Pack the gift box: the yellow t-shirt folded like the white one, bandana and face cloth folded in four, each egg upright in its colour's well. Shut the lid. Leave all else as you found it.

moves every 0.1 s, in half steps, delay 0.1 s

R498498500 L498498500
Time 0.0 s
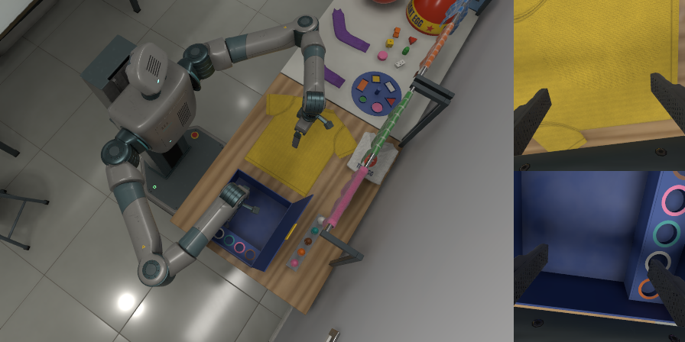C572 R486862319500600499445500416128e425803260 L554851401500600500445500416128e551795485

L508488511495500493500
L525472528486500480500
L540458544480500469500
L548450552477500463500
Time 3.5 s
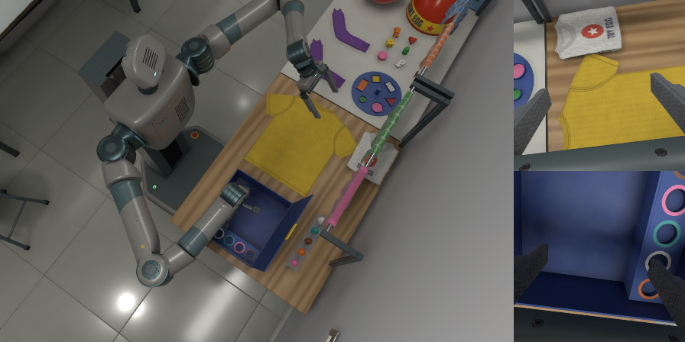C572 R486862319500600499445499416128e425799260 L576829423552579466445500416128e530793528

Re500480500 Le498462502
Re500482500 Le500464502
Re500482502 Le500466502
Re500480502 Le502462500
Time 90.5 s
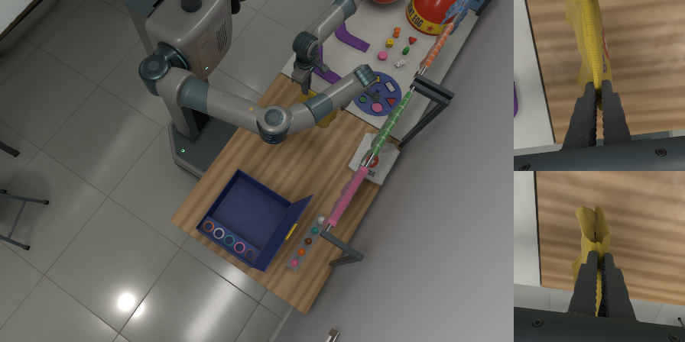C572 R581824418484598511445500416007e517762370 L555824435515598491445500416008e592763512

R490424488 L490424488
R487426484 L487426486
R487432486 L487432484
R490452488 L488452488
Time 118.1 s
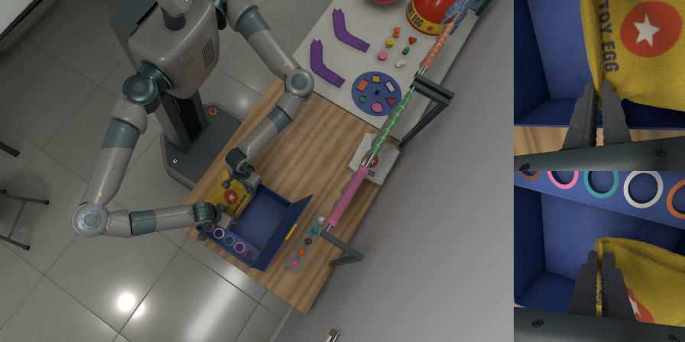C572 R485868313538592511419527552006e380776297 L502868340519596480419527553007e541783418

R522550486495502497500 L523550490497500496500
R524544486495502497500 L524544488497500496500
R526540485497500496500 L526542487497500496500
R525538483497500496500 L526538485497500496500
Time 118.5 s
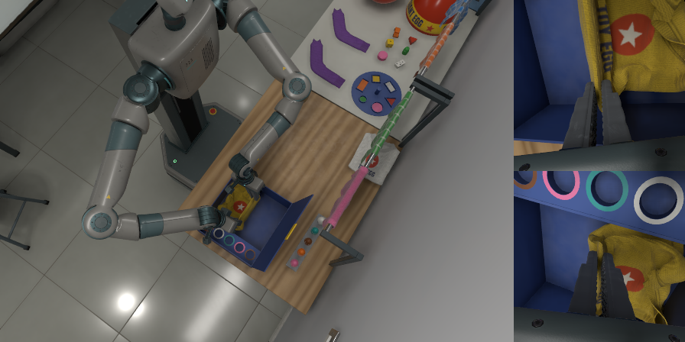C572 R489878311540591509420530552006e386779296 L506877337521595478420529552007e540789418

R525536483497500496500 L526536485497500496500
R527530483 L528530485497500496500
R527526483497500496500 L530526485e489514496
R529520483 L530522485498500498500
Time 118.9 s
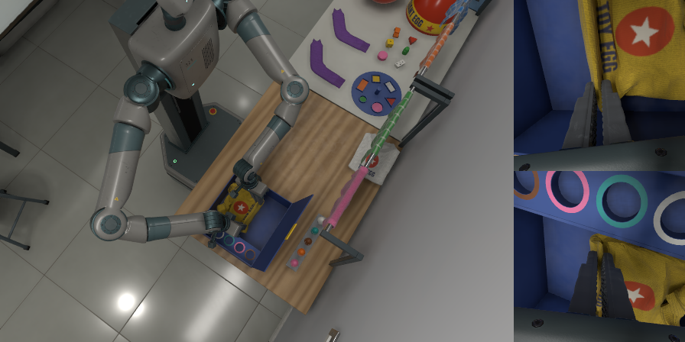C572 R493884308541591508420531552006e391783295 L510884334522595477420531552007e539793418

R529518483 L531518482498500498500
R529514483498502498500 L531514482497500496500
R531512482 L531512482
R531510480498502498500 L531510482
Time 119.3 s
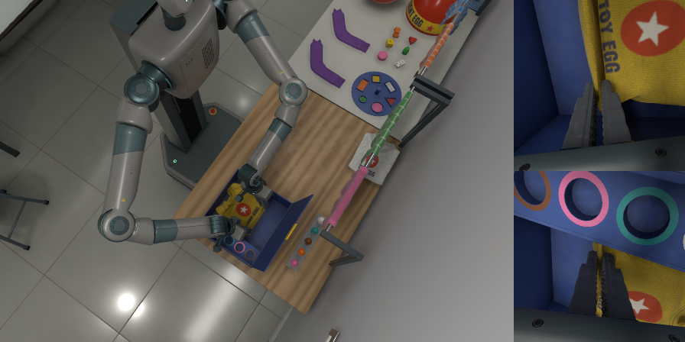C572 R498888305542590508421532551006e396785295 L515888331523594476421532552007e537795418

R533508480498500498500 L534508484
R533504480e536504498 L533506482498500498500
R531502482498500498500e534502498 L531504482
R522500488 L522500488
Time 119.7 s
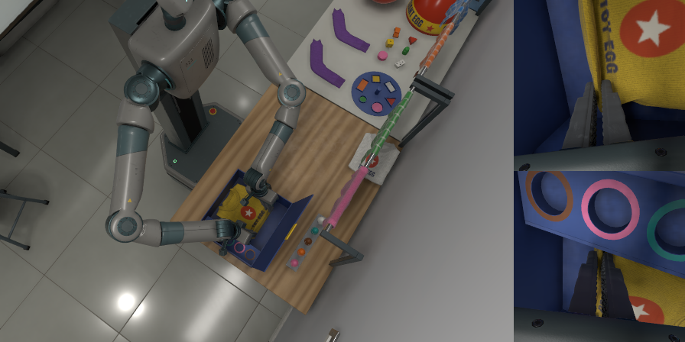C572 R504890301543590507421533552006e402786294 L521890327524594476421533552007e536797417

hold
R502498500
hold
hold
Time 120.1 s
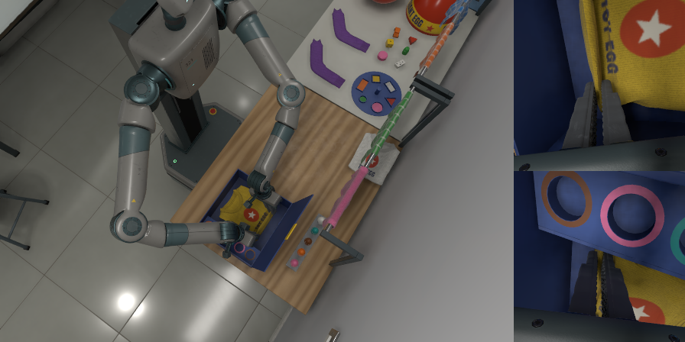C572 R507891299543590507421534551006e404786294 L524890325524594475421534551007e536797417

hold
hold
R502498500500500498506 L502498502500500500505
R504498499500500498515 L506498501500500498514
R506498497 L506498499
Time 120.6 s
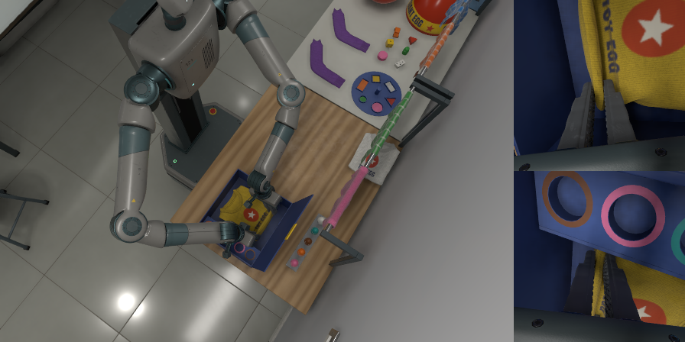C572 R507891299543590507421534551021e405786294 L524890325524594475421534551022e536797417

R506496499500500500503 L506498497
R506494499 L504496497500500500500
R506492499 L506492499500500500504
R508486499 L506486499
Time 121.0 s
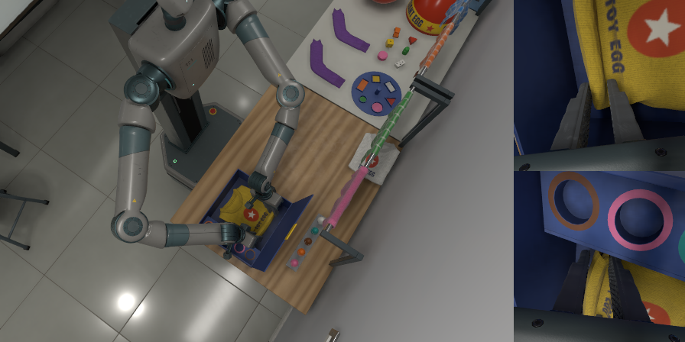C572 R508890298544590507421534551024e405786294 L525890324525594475421534551025e535797417

R506478499 L508478499
R504468501 L504468499
R499458504 L499458504
R490440510 L488440510e514458499
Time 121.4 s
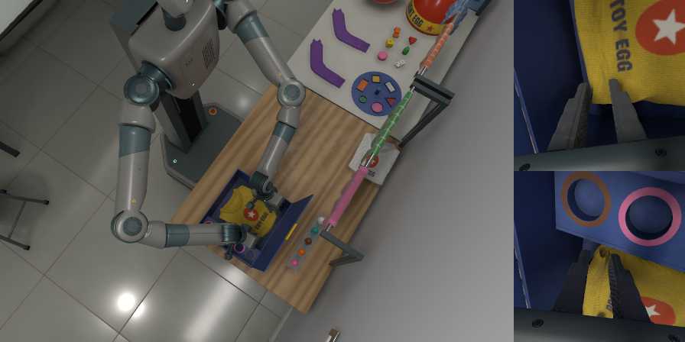C572 R509888297544590507421534552024e405785294 L526888324525594475421535551025e536796417

R478422516 L478422516
R471406521 L471406519
R468396524500500500503 L468396524500500502503
R468390524498500502500 L466390524
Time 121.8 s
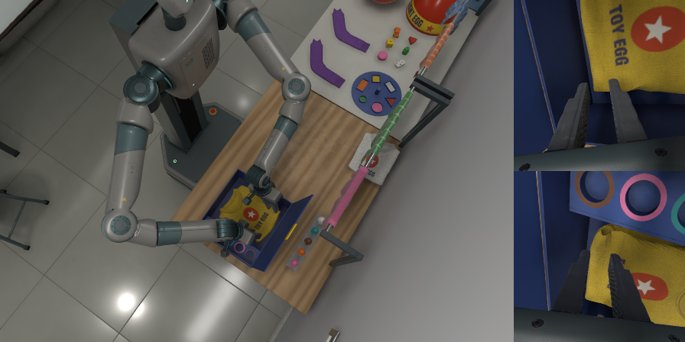C572 R506874299544590506422535552026e399781294 L523874326525593475422535551027e540787417

R466384524499500504503e460456503 L466384524503500504500e515428503
R466378526499500508500e464452504 L466378524503500504500e510424498
R466378524499500508500 L468378524505500505500e506424499
R475412519 L475412519
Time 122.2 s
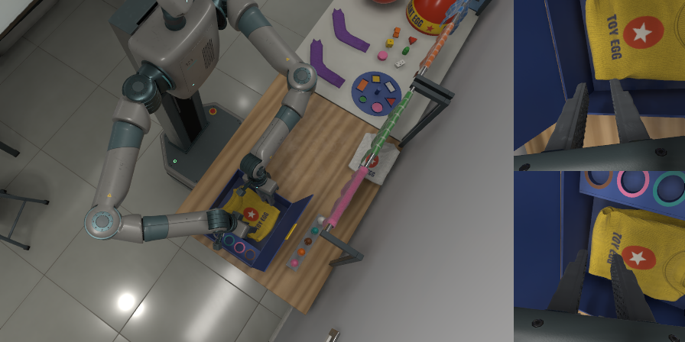C572 R500854303542591505421533552030e391773294 L517854329524594476421533552028e543775418

R486452513 L486452511
R497486505500500502500
hold
hold
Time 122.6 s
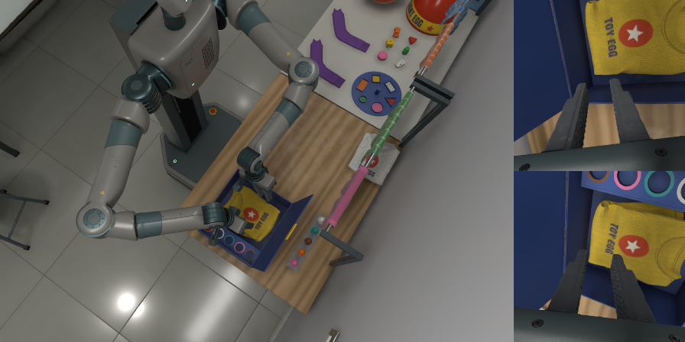C572 R498846305540592505420532552030e387769295 L515846331522595477421531552028e544768419

R499498504
hold
R499496506 L501498504
R501496508 L503498504
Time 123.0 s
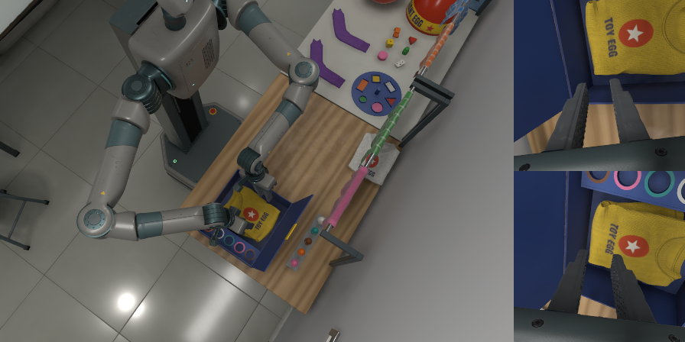C572 R498846305539592505420531552030e388769295 L515846331522595477420531552028e544768419

L503498504
hold
R499498504
hold
hold
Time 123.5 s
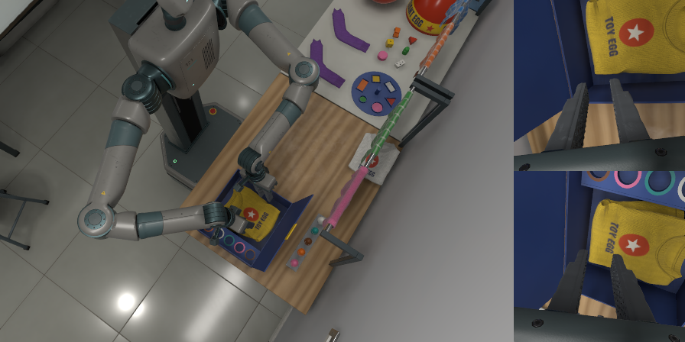C572 R498846305539592505420531552030e388769295 L515846331522595477420531552028e544768419

R507478517491490504500 L515478526496488501500
R515458530483480505500 L531458547492474503500
R524440540475470507500 L546440565491464504500
R526436542473468507500 L549436570491462504500
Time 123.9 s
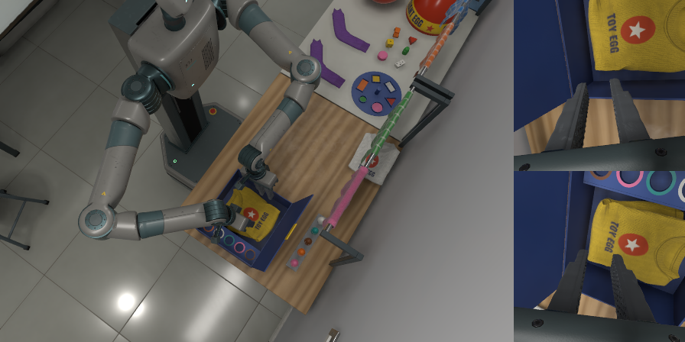C572 R499843307538592504418532547030e390768294 L517843334523595477417532547028e547766421

R524436542473468507500 L549436570491462504500
R523438539473470507500 L547438567492462503500
R521438539473470507500 L547438567492462503500e540460554
R523438539473468507500 L547438567492462503500
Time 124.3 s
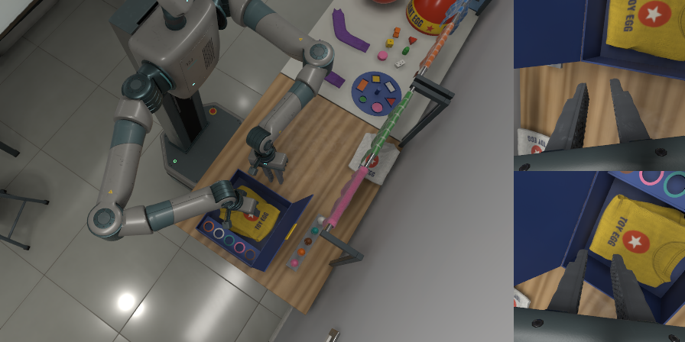C572 R504833314534594495410535525030e399764293 L526832345526594477408532525028e556761431

R524436540473468507500e563458501 L547436569491462504500
R524436542473468507500e566452504 L547438571491462504500
R524436542473468507500 L547438571491462504500
R526438542473468507515 L547440571492462503517
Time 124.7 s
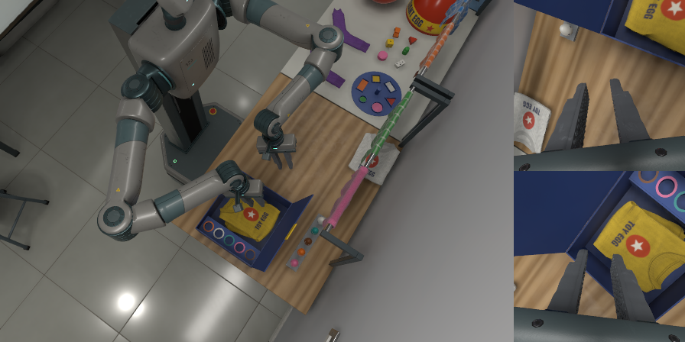C572 R508822320532594486406533502030e409757293 L534822356529593478405530502028e563754441

R534440545477466506500 L551440568489464504500
R545442549481464505500 L552444566487462504500
R552444554483464507500 L556444565485462505500
R557444555483464505500 L557444567485462505500
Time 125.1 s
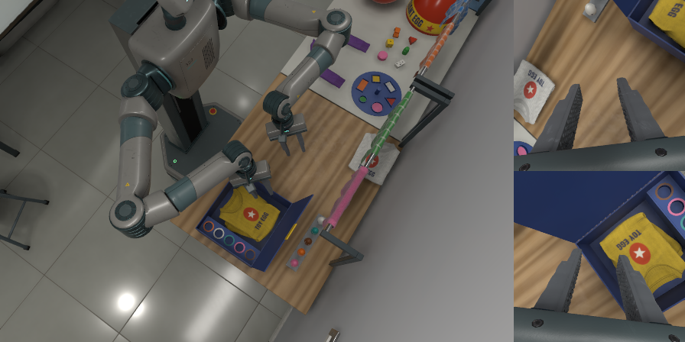C572 R513812327532592479406528478045e420749295 L543812368532592478406527479045e569749453

R555444555483462505500 L559444567483462507500
R555444555483462505500e572450530 L557444567483462507500
R555442555483462505500e573452532 L557444567483462505500e521480584
R555444555483462505500e571454536 L557444567485462505500
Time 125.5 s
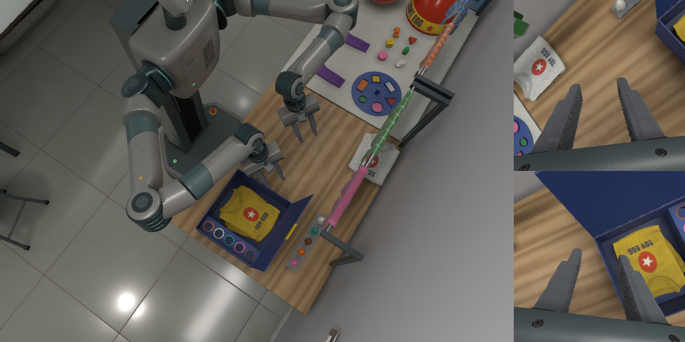C572 R523803336534591477413521455045e433742299 L553803378534591476413520455045e574746467

R555444555483462505500 L557444567485462505500
R555444555483462505500 L556444565483462505500
R555444555483462505500 L557444567483462505500
R555444557483462505500 L557446567483462505500
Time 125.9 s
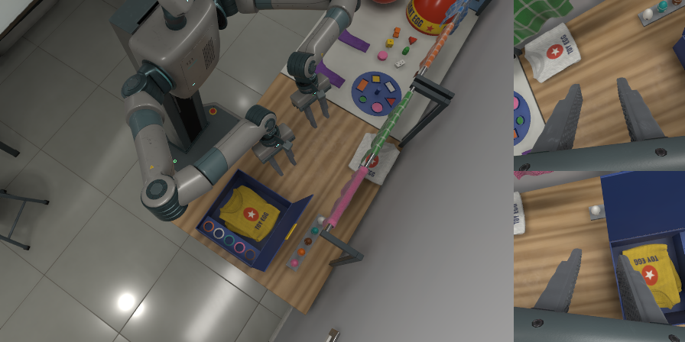C572 R533793345536590475425512435045e445733305 L563793389536590475425513435045e577742481

R555444557483462505500 L559444567483464505500
R552448554485464505500 L554448561485466505500
R537462536488476502500 L536462544489476504500
L516480523
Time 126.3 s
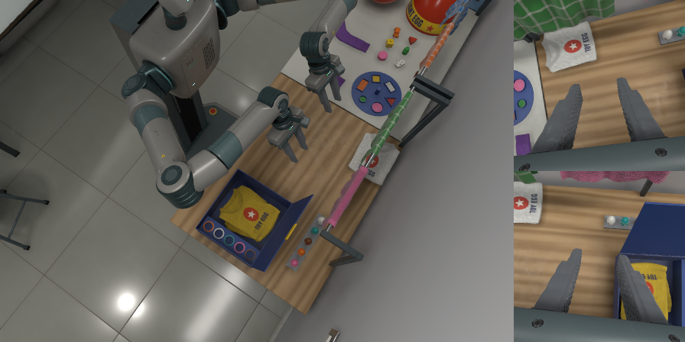C572 R543784354538589475441502419045e456727312 L573784401539588474440502420045e578741495

hold
hold
hold
hold
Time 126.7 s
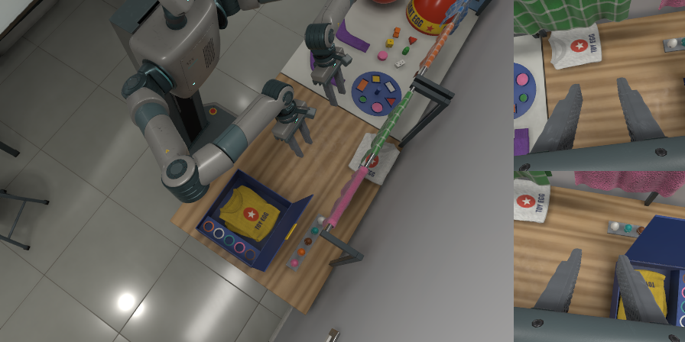C572 R545782356539588474445500416045e458726315 L576782403539588474445500416045e578741499

hold
L498500500
R498500498
hold
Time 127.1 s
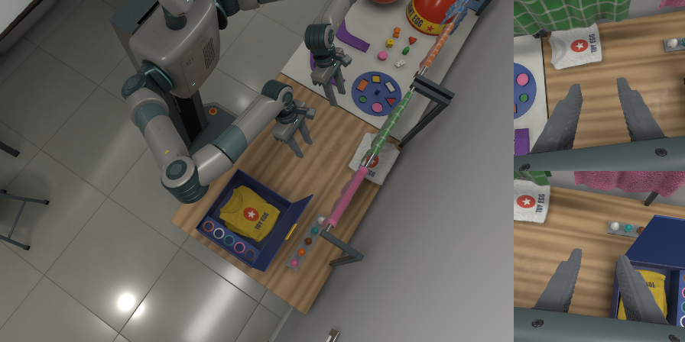C572 R545782356539588474445500416045e458726314 L576782403539588474445500416045e578741498

hold
hold
hold
R515492505506512497500 L516492507506512497500
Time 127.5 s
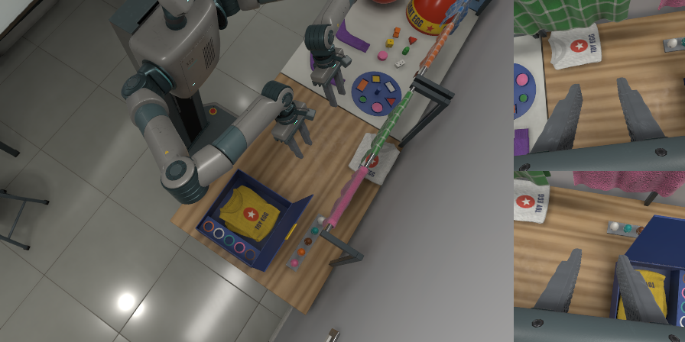C572 R545782356539588474445500416045e458726314 L576782403539588474445500416045e578741498

R532486508511524494500e526494518 L535486512511524494500e499496518
R546482510515534493500e537492526 L551482515515534491500
R551482511517536493500e539492527 L556482518517536491500
R551482511517536493500 L556482516517536491500
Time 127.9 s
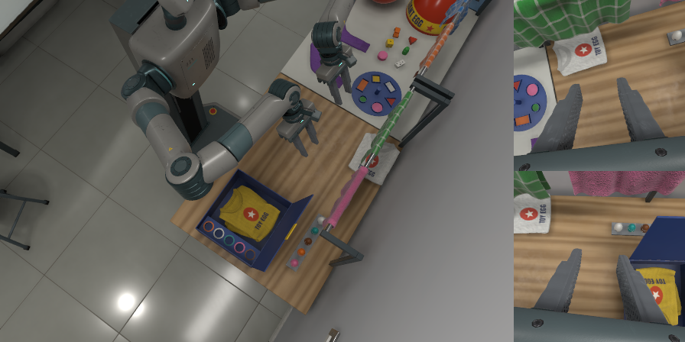C572 R551780357538589475434507425045e461725317 L582780405539589474434507425045e578740501

R550482509517538491500 L556482516517536491500
R548482508517538491500 L553482515517538491500
R548482508517538491500 L554480517517538491500
R548482510517536491500 L553480515517538491500
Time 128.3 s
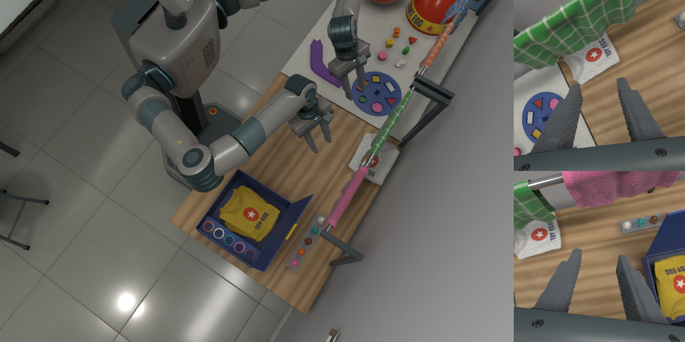C572 R560777358537590475420517443045e468724322 L592777407537589475420517443045e578740505

R548482510517536491500 L554480517517536491500
R548482510517536491500 L554482517517536491500
R548480508517538491500 L554482517517536491500
R548480508515538491500 L553482515517536491500
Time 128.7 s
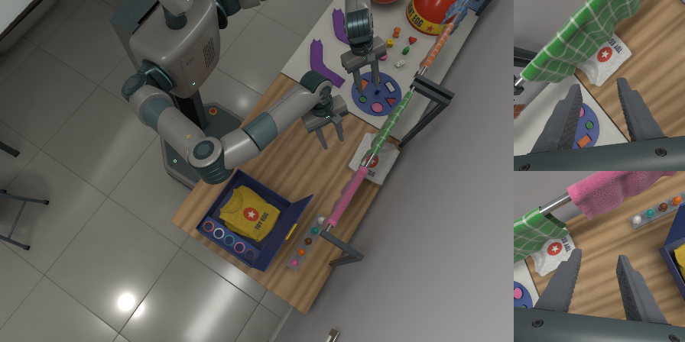C572 R568775360536590476411525461045e474724327 L600775410536590476411525461045e578740507

R550484507515536491500 L553482515516538489500
R550494505515536491500 L553492513517536491500
R549504503515536491500 L555502511515536491500
R549512503515536491500 L554512507515536493500
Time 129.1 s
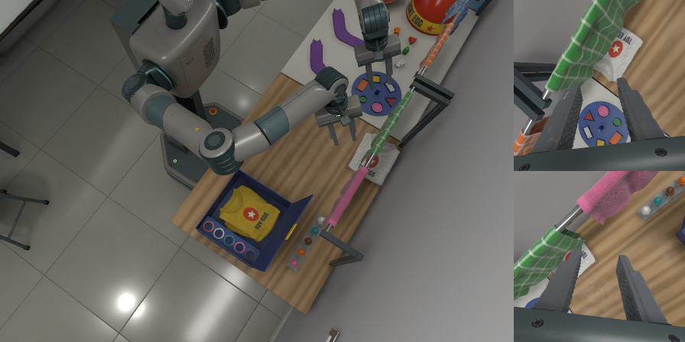C572 R578773361535591477406532487045e481724333 L611773413535591477406533487045e578740508

R551514501513536494500 L554514507515536491500
R551514501513536494500 L554514507515536491500
R549514503513536494500 L554512509513534492500e502506489
R547514504515534491500 L554512509513534494500
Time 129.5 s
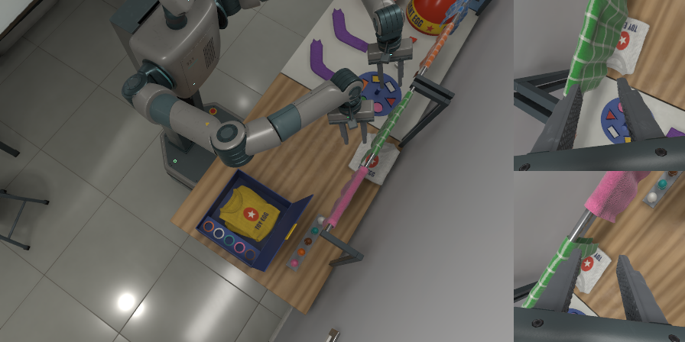C572 R587775361533592477407536510045e488726340 L621775414533592478407536510045e578742507

R549514501515534491500 L554512509515536493500
R549514501515534491500 L552514507515536493500
R549514501513536494500 L554514507515536491500
R549516501513536494500 L554514507513534492500
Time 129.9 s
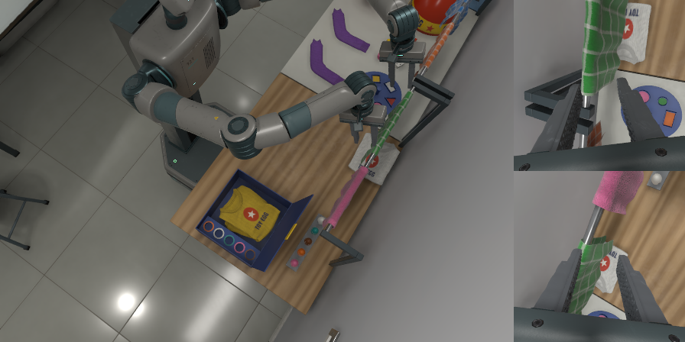C572 R596778362532592479413538532045e494730346 L631778415532592478413537533045e579743505

R547514504513534494500 L550512507513534492500
R531508503509524494500 L534508506509524494500
L515502503
R498498498
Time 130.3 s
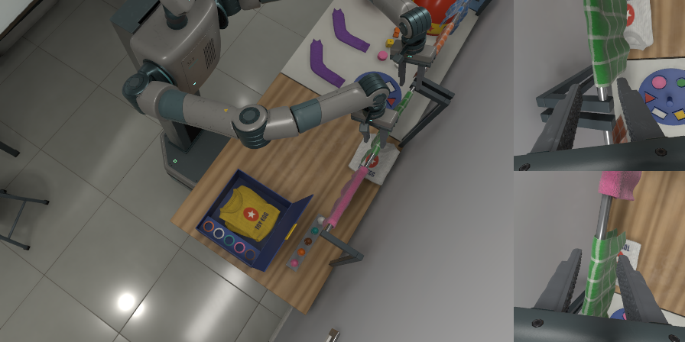C572 R604781362531593480422537550045e501733355 L640781416531593479422537550045e579744502

hold
hold
hold
hold
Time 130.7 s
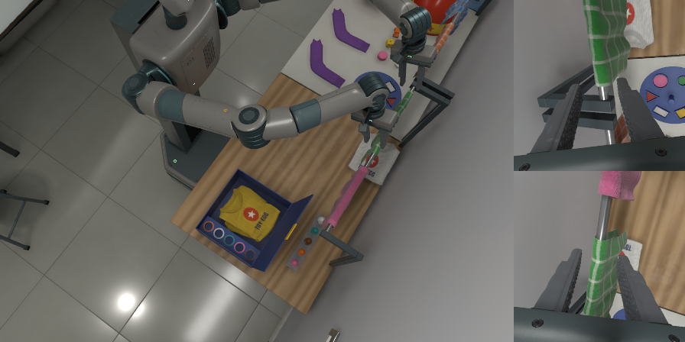C572 R604780362531593479422538551045e501733356 L640780416531593479423538551045e579744502

L498498498
R496498499
hold
hold
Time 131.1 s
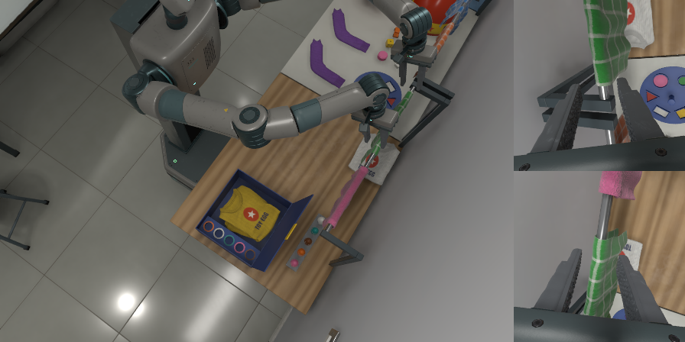C572 R604781362531593479422538550045e501733356 L640781416531593479422538551045e579744502

hold
hold
R500512498500500500497 L502510498505500507496
R503524493 L507524495511500516500
R506534489 L510534490516500522500
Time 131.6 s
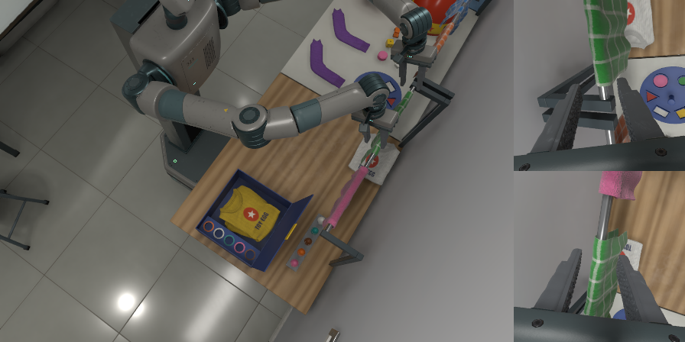C572 R604781362531593479422538550042e501734356 L640781416531593480422537551044e579744501

R508536486 L510536488516500523500
R506532489 L504532491
R503528493 L501526496505500507500
R502522498 L500522502
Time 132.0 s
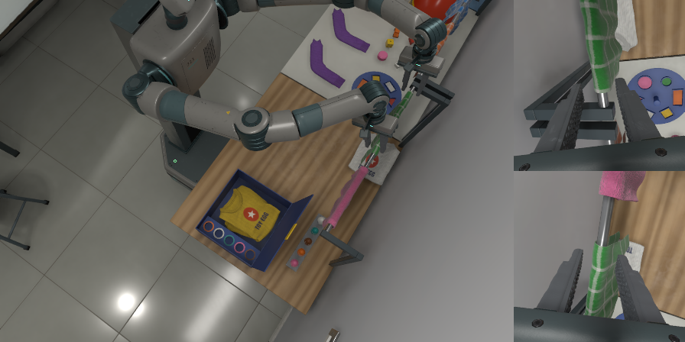C572 R607787360531593479422537551042e502737355 L643787414518598488418522554041e578745487

R502520500 L500522502
R503520495 L500524498
R504522491 L501524496
L499514494
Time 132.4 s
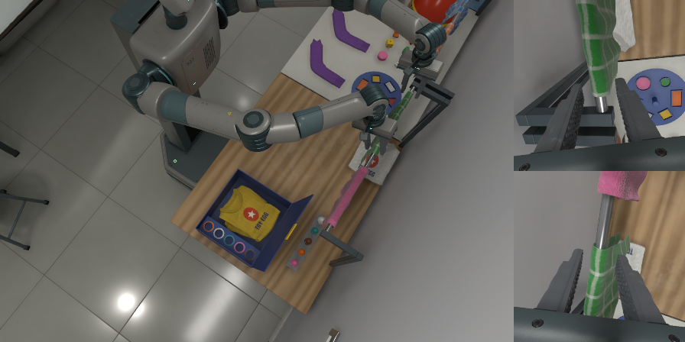C572 R607791360531593479422538550042e503740356 L643791415517598488418521554041e579747487

hold
hold
L494496501
R494498501
